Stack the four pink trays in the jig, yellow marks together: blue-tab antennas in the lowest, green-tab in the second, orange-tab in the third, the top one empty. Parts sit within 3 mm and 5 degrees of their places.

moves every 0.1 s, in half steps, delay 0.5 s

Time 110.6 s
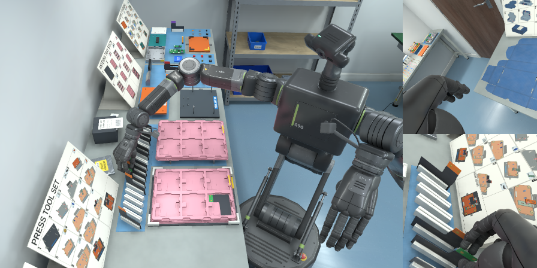C542 R436754473500600500448500414011t515534624i523560626m506560625r490540566l478539559e497682548 L579653349500600500554500584096t515512623i521394624m504394625r487393622l472396602e648657390

Rt500505500i500494500m500494500
Rt500505500m500494500
Rt501503499i500498499m500499499
Rt501508496i499496497m500498497r500501498l500500498
Rt502513494i498495497m499496496r500500497l501500497
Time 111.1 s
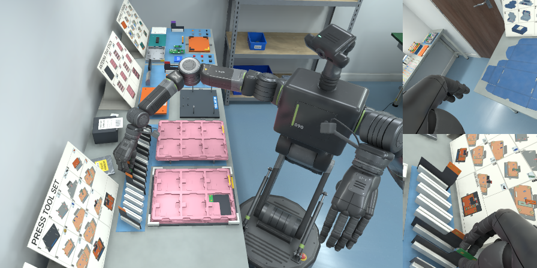C542 R436754473500600500448500414005t515537625i524556626m506557626r490540566l478539559e497682548 L579653349500600500554500584096t515512623i521394624m504394625r487393622l472396602e648657390

R503492501
R503480501t501512496i498493497r500500497l501501497
R508460498m500495498r500500497
R515436493l500500498
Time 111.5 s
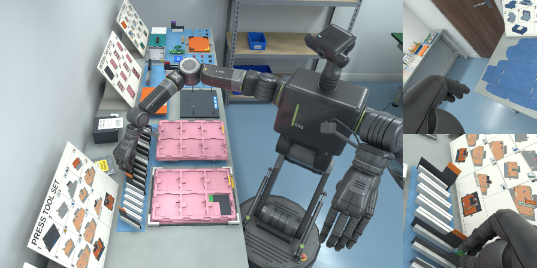C542 R436754473500600500448500414000t515539625i524552626m506553626r490540566l478539559e497682548 L580653349500600500554500584096t515512623i521394624m504394625r487393622l472396602e648657390

R530430484501502497500r499500497l500500498
R554440473503508493500
R570464465508518486500
R579490460514528477500r500501497l500501498
